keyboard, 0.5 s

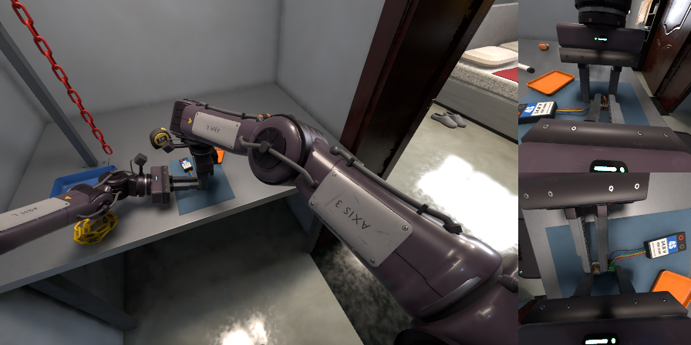R -179 523 479, -13 99 -5, -36 0 93, 39. L -201 508 459, 90 30 32, 34 1 -94, 13. Camera 539, 0 71 70, 100 0 0

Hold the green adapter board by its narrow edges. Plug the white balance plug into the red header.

R> x11 L> a9 r3 s3 z13
